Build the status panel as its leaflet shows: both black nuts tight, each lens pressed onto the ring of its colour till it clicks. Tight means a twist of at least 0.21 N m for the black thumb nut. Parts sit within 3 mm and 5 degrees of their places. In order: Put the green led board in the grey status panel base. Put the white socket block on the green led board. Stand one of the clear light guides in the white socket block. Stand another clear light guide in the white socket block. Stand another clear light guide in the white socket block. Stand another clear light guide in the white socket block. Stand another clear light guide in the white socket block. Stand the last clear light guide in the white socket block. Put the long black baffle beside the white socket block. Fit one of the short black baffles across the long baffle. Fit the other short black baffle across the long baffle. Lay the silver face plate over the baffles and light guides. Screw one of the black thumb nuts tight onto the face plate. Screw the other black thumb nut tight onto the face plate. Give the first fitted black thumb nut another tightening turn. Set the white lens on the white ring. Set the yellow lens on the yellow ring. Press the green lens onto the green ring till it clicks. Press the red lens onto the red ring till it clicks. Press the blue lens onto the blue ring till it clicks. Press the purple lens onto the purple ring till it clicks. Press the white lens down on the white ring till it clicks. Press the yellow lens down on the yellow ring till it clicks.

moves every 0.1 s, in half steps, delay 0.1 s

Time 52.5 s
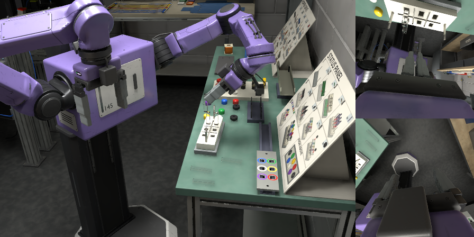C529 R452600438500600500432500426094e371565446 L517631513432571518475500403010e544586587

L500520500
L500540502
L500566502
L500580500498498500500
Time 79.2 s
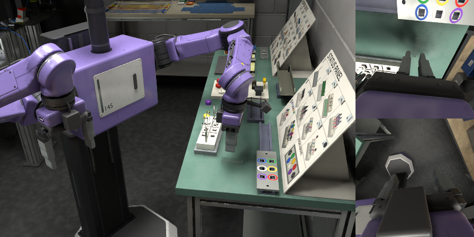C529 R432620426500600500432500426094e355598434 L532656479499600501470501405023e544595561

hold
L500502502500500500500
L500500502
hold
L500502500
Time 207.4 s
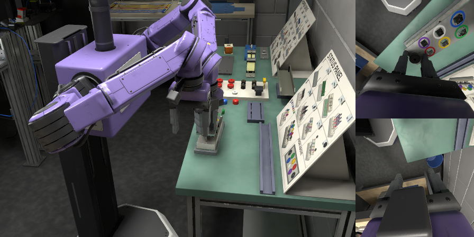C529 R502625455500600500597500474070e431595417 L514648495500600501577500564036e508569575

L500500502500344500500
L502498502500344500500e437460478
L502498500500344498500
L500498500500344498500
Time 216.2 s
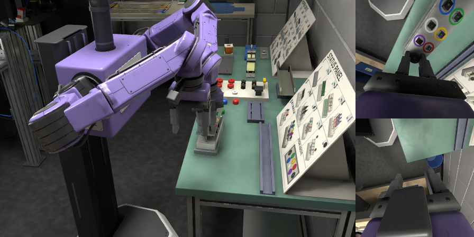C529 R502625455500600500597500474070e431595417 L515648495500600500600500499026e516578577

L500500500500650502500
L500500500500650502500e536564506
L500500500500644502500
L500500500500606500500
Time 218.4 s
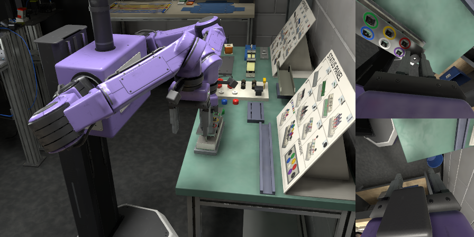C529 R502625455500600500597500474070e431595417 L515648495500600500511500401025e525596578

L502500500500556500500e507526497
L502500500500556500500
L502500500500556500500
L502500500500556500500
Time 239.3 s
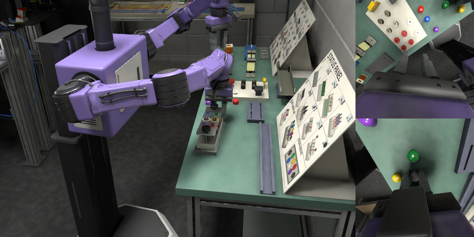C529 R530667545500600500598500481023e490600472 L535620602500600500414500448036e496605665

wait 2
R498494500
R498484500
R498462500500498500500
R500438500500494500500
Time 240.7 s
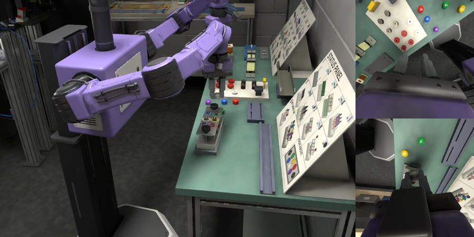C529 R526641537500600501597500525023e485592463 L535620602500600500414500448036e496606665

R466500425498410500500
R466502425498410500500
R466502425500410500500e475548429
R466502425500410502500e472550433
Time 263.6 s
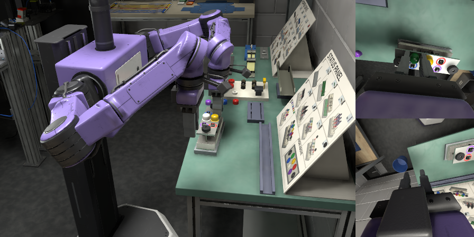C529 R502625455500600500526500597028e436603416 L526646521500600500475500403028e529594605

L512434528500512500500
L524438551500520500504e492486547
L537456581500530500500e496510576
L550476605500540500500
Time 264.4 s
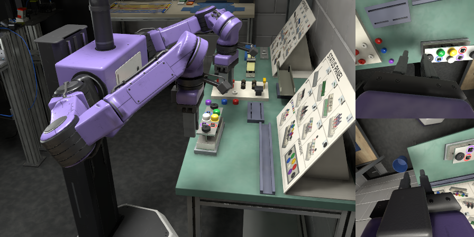C529 R502625455500600500526500597028e436603416 L537636546500600499444499417035e525597628

L557552623502548500500e468566596
L554570616502544500500e465574588
L547584607502540500500
L543588596502536498504
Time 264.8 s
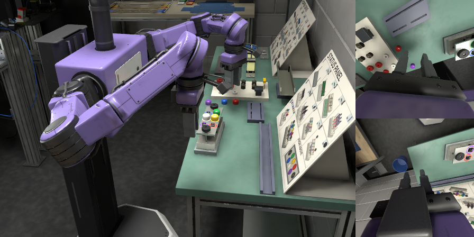C529 R502625455500600500526500597028e436603416 L546645564500600499426499433035e520607643

L532578576502528498500
L524560555502520498500
L515538533500512500497
L508520515500506500500
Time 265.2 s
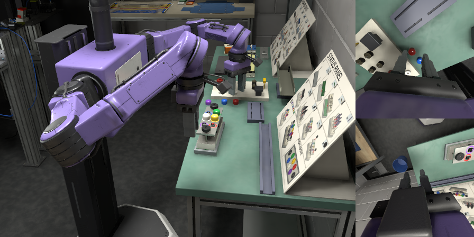C529 R502625455500600500526500597028e436603416 L550656574500600500418500443036e515613650

hold
hold
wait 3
L498512500
L498528500
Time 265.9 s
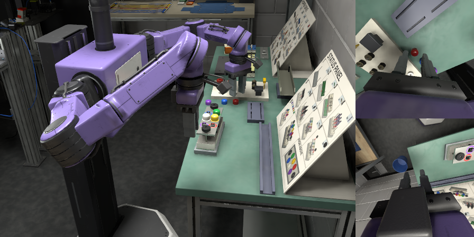C529 R502625455500600500526500597028e436603416 L550657575500600500417500444036e514614650

L498546500
L498556502
L500550502
L500536500
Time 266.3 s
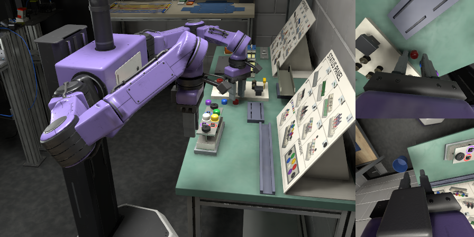C529 R502625455500600500526500597028e436603416 L550663575500600500417500444036e514616651

L500520500
hold
hold
hold
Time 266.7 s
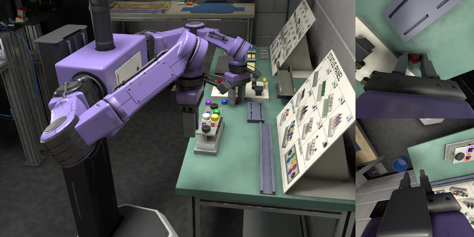C529 R502625455500600500526500597028e436603416 L550667575500600500417500444036e514617651

hold
L500500500500500500476
hold
hold
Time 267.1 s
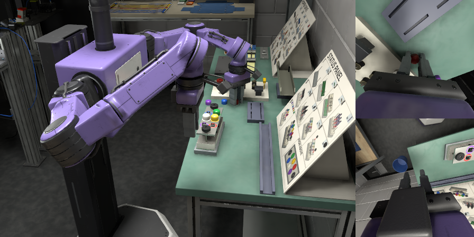C529 R502625455500600500526500597028e436603416 L550667575500600500417500444023e514617651

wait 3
L500494500
L498486498
L495468491500498500500
L489452478500494500500
L481434454500488500500e526478468
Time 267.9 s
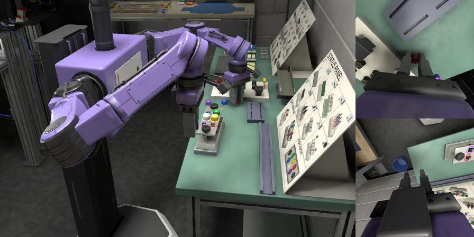C529 R502625455500600500526500597028e436603416 L550664575500600500418500443023e514616650

L472424433500480500500
L464418411500474500500
L460416398500470500500
L454422387500468500500
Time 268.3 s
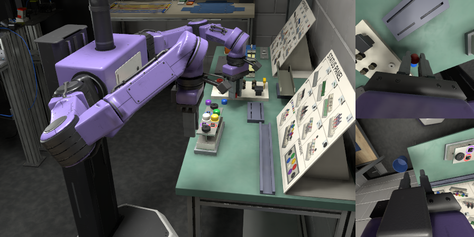C529 R502625455500600500526500597028e436603416 L546653564500600500424500435023e520610642

L450432382500466500500e541438399
L447448376500464500500e536444392
L446462372500464500500e531452385
L445478367500462500500e524456380
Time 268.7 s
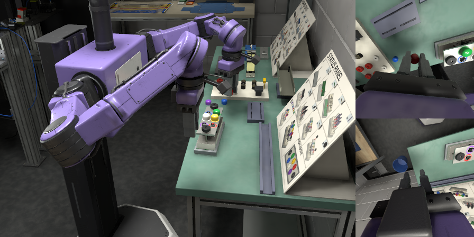C529 R502625455500600500526500597028e436603416 L539643546500600500437501423023e527600626

L443488365500462500500e516460375
L443496363498460500500e507462371
L443498363498462500500e499468372
L445500367498462500500e490472373
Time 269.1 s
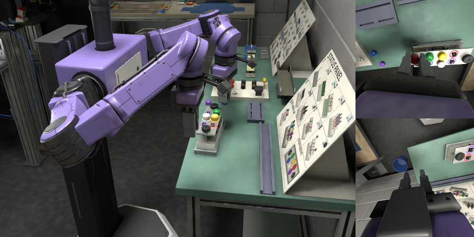C529 R502625455500600500526500597028e436603416 L531641525500600501454501411023e529594606

L448500374498464500500e483478380
L456502398498470500500
L468502422498478500500
L481500454
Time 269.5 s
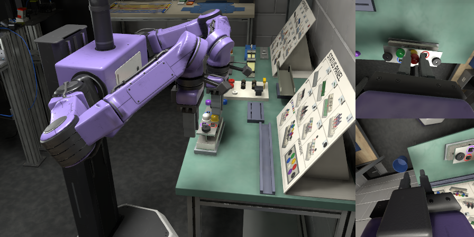C529 R502625455500600500526500597028e436603416 L523641507500600501471501404023e526591589

L492500476
L497500491498498500500
hold
hold
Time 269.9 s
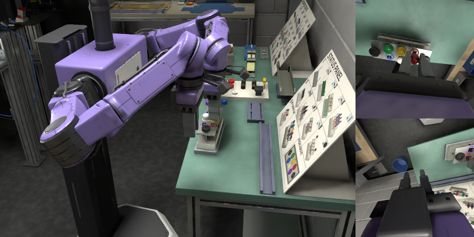C529 R502625455500600500526500597028e436603416 L522641503500600500475500403023e525590586

hold
L500512502
L498522502
L498530502
L500530502
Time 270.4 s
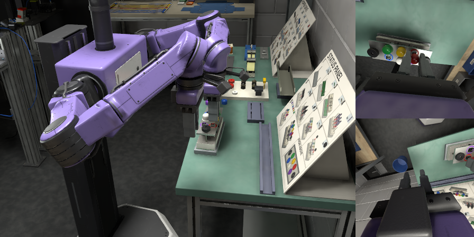C529 R502625455500600500526500597028e436603416 L521643503500600500475500403023e526591586

L500522502
hold
hold
hold
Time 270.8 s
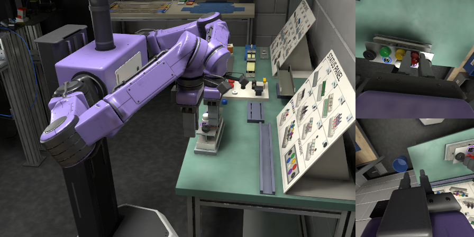C529 R502625455500600500526500597028e436603416 L521646503500600500475500403023e526593586

hold
L500500500
L500502500
L500504500
L500506500
L500510500
L502512500
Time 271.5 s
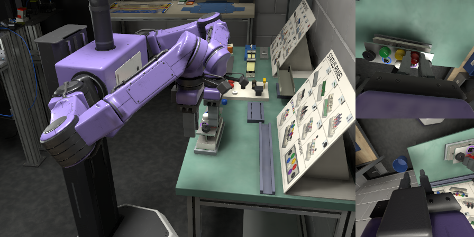C529 R502625455500600500526500597028e436603416 L521647503500600500475500403023e527593586

L502512500
L500512500
L500512500
L500516500
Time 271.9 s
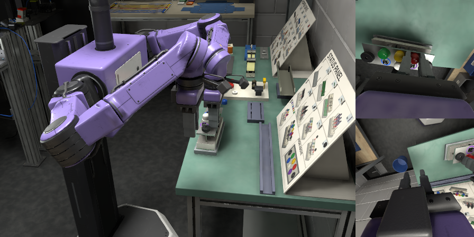C529 R502625455500600500526500597028e436603416 L521648503500600500475500403023e527594586

L500518500
L500520500e506518503
L500522500
L500500500
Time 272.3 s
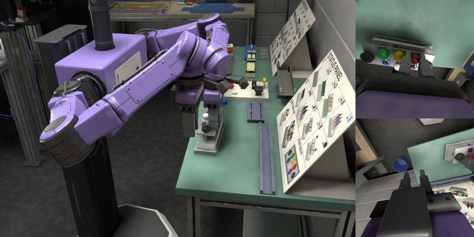C529 R502625455500600500526500597028e436603416 L521648503501600500475500403023e527594586

hold
hold
hold
hold
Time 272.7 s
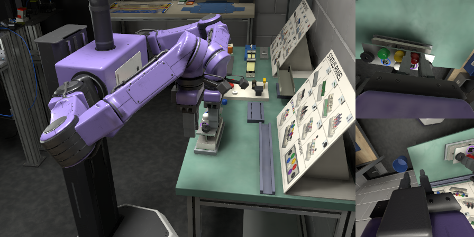C529 R502625455500600500526500597028e436603416 L521648503500600500475500403023e527594586

hold
L500500500500500500514
L500500500500500500505
hold
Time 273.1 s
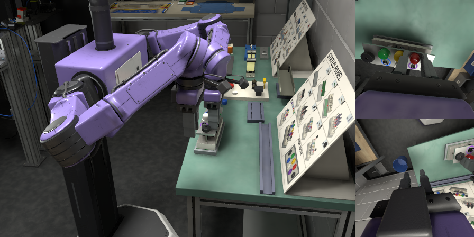C529 R502625455500600500526500597028e436603416 L522648503500600500475500403034e527594586

hold
hold
L500500498498498500504
L500500500
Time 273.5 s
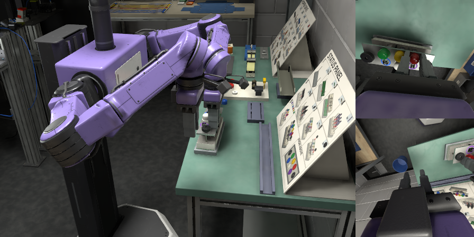C529 R502625455500600500526500597028e436603416 L521648503500600500475500403028e527594586

hold
hold
hold
L500492500
L500480500
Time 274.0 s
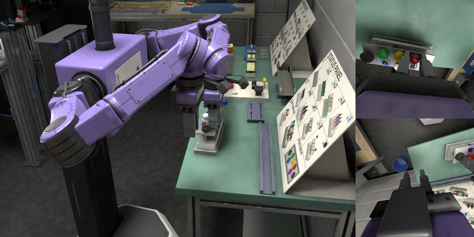C529 R502625455500600500526500597028e436603416 L521648503501600500475500403028e527594587

L501458504
L502440512
L506434535
L512442563
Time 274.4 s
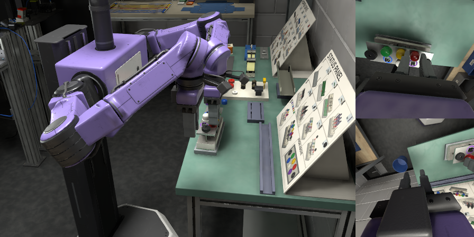C529 R502625455500600500526500597028e436603416 L522642504501600500475500403028e526590588

L521460597502498500500
L528478624502496502503e507494619
L532492641e504506636
L532498649500496502505e497516645
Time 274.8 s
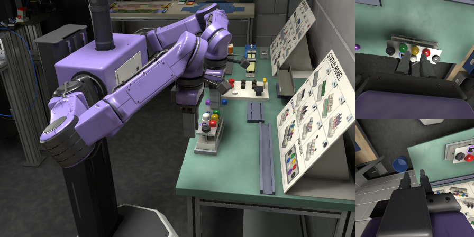C529 R502625455500600501526500597028e436603416 L525636518500600500477500403031e527587605

L532504651e486522648
L532512653502496500500e476528646
L530524651e469540641
L531540647502496500503
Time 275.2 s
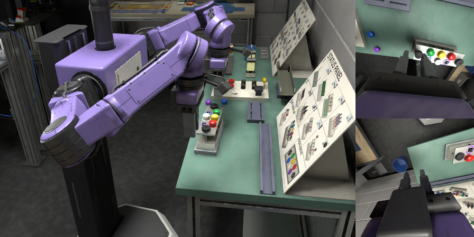C529 R502625455500600500526500597028e436603416 L530636541500600499478499402033e524591627

L530556641502496500500
L529570634
L526580624
L524584613502498500500
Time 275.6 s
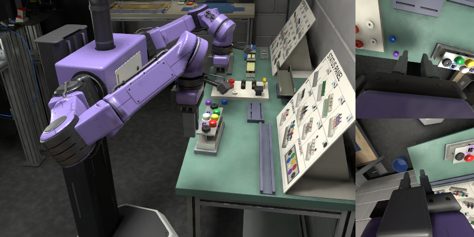C529 R502625455500600500526500597028e436603416 L534644562500600499480499402036e516600646

L517574592
L513556569502498500500
L507534542
hold
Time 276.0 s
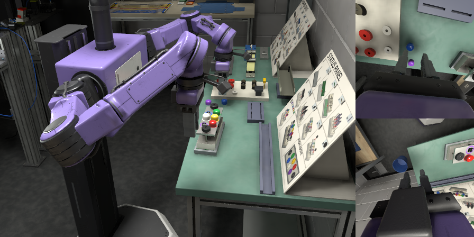C529 R502625455500600500526500597028e436603416 L537655576500600499481499402036e509607656

hold
hold
hold
L500514502
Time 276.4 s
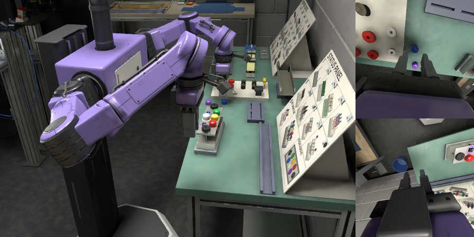C529 R502625455500600500526500597028e436603416 L537657577500600500481500402036e508607656

L500530500
L500548500
L500556500e502524500
L500550500
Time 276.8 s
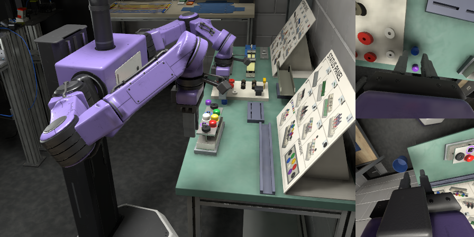C529 R502625455500600500526500597028e436603416 L537662577500600500481500402036e508609656

L500538500
hold
hold
hold
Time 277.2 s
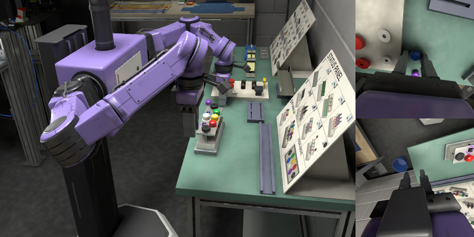C529 R502625455500600500526500597028e436603416 L537667577500600500481500402036e508611656

hold
L500500502500498500476
hold
hold
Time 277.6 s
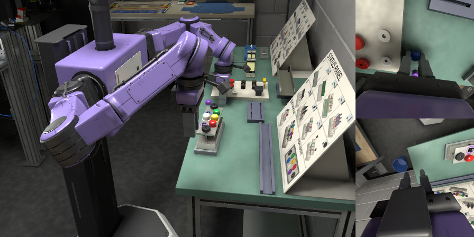C529 R502625455500600500526500597028e436603416 L537667578500600500482500402023e508611656

L500500500
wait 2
L500494500
L498484498
L496464489500502500500
L492444476
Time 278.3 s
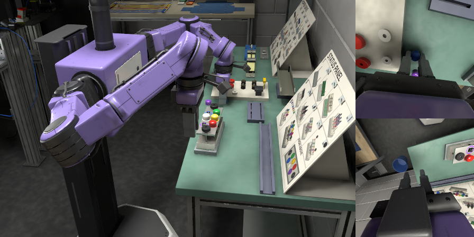C529 R502625455500600500526500597028e436603416 L537666577500600500482500402023e508610656

L483424455
L474410433500502500500
L466404413
L460406398502504500500e555440414
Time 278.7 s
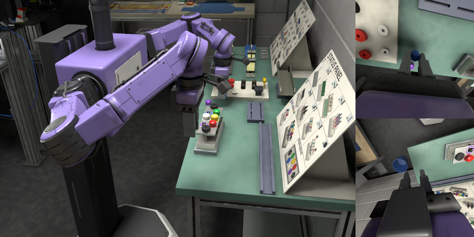C529 R502625455500600500526500597028e436603416 L535655571500600500481500402023e513604650

L454422383
L450440372500504500500
L447462364500506502500
L446478359e542460369
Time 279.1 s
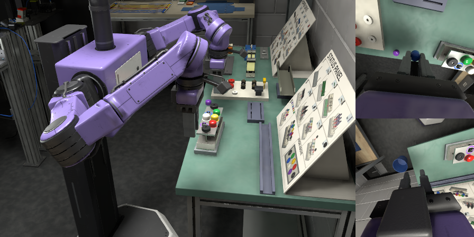C529 R502625455500600500526500597028e436603416 L528643553500600501479501402023e522594633

L446492361498506502500
L447498368
L455500389498504500500
L467500418
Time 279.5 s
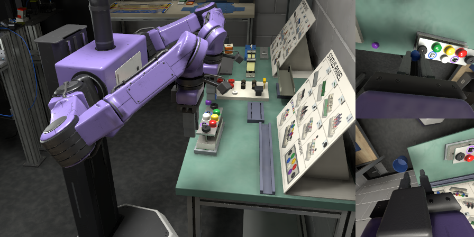C529 R502625455500600500526500597028e436603416 L520641532500600501476501403023e527589613

L480502450
hold
L497502491
L500500498498500500500
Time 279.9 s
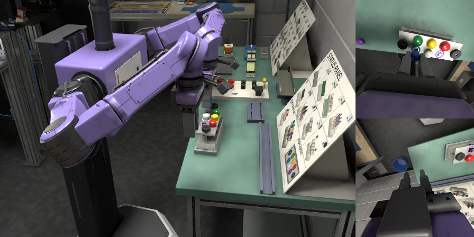C529 R502625455500600500526500597028e436603416 L517641524500600501475501403023e527588607

hold
hold
L500512500e506516501
L500522500e506518499
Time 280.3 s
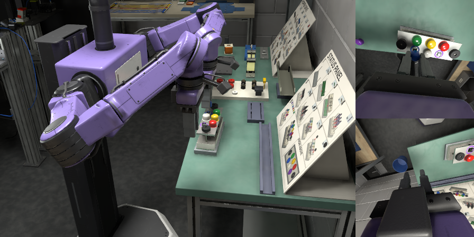C529 R502625455500600500526500597028e436603416 L517641523500600500475500403023e527588607

L500530500e508522499
L500530500
hold
L500512502
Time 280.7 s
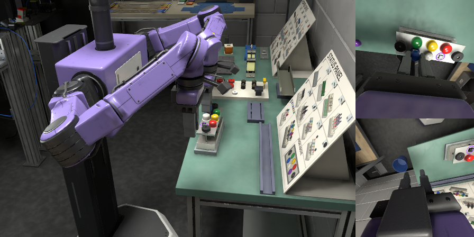C529 R502625455500600500526500597028e436603416 L517646523500600500475500403023e528591606

hold
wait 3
L500500500
L500502500
L500506500
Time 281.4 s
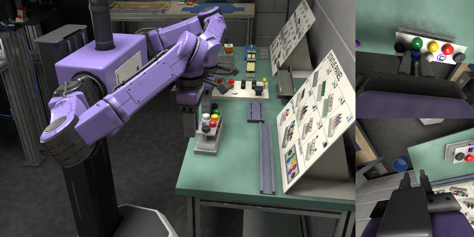C529 R502625455500600500526500597028e436603416 L517646523500600500475500403023e528592607

L500508500
L500510500
L500512500
L500512500
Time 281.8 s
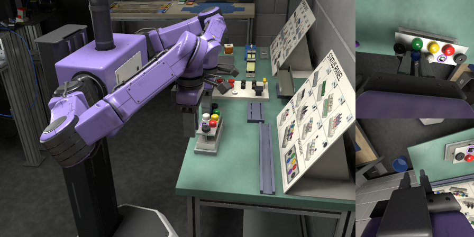C529 R502625455500600500526500597028e436603416 L517648523500600500475500403023e528592607

L500514500
L500514500
L500518500
L500520500
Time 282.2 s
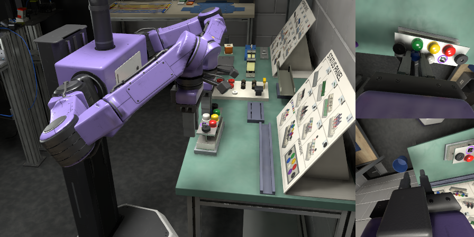C529 R502625455500600500526500597028e436603416 L517648523501600500475500403023e528593607

L500520500
L502500498
hold
hold
hold
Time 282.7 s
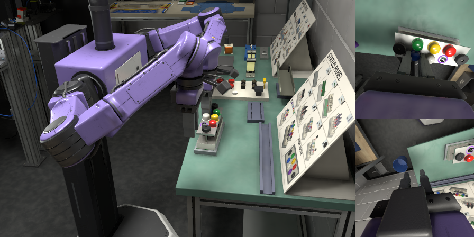C529 R502625455500600500526500597028e436603416 L517648523500600500475500403023e528593607

hold
hold
L500500500500500500514
L500500500500500500505
hold
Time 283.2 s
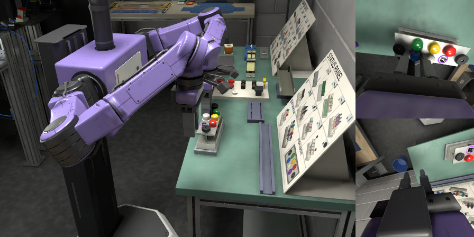C529 R502625455500600500526500597028e436603416 L517648523500600500475500403032e528592607

hold
L500500500
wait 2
L500494500
L500482500
L500462502
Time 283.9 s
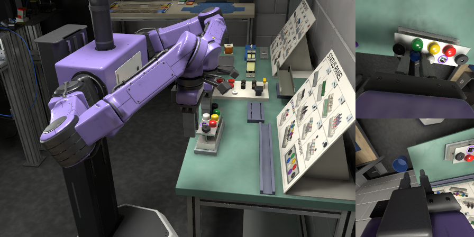C529 R502625455500600500526500597028e436603416 L517648523500600500475500403028e528592607

L499444506
L500436524500494500500
L502438547500488500505e484470548
L507456578500480500500e483482580
